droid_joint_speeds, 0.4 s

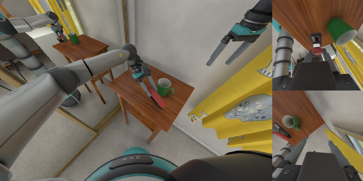R joints -29 120 20 90 116 -79 10, 385 -406 1165, 0 0 -100, 0 -100 0, 80. L joints 68 9 -78 70 -76 79 -98, 363 -123 1014, -41 -47 -78, 51 -83 23, 35. Torso joints 367. Camera 84 -7 1408, 60 -6 -80, -10 -99 0

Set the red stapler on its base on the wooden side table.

[0.00, 0.00, 0.00, 0.00, 0.00, 0.00, 0.00, 0.00, -0.22, -0.03, 0.06, -0.35, 0.22, -0.02, 0.12, 1.00, 0.000]
